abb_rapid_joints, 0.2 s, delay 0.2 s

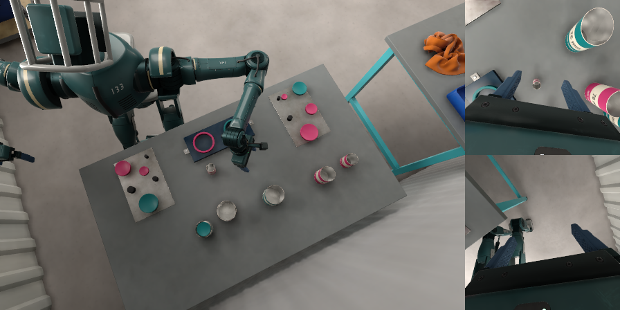R joints 24 120 -25 130 -67 75 -156, 281 -399 168, 0 0 -100, 0 -100 0, 110. L joints 110 96 -105 121 -109 95 -90, 347 493 128, 14 30 -94, 91 -41 1, 81. Torso joints 331. Base. Camera 590 399 1146, -25 3 -97, 9 100 0
T_ROB_R: MoveAbsJ [23.9,119.5,-24.6,129.7,-67.4,75.0,-155.7], vmax, fine, tool0;
T_ROB_R: g_MoveTo 110.0;
T_ROB_L: MoveAbsJ [110.2,96.2,-105.1,121.0,-108.6,95.1,-90.5], vmax, fine, tool0;
T_ROB_L: g_MoveTo 81.4;
Set_torso [330.6];
Set_base [0.0,0.0,0.0];

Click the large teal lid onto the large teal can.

T_ROB_R: MoveAbsJ [24.0,119.6,-24.6,129.8,-67.4,74.9,-155.7], vmax, fine, tool0;
T_ROB_L: MoveAbsJ [114.5,111.9,-104.5,118.6,-108.4,100.3,-95.7], vmax, fine, tool0;
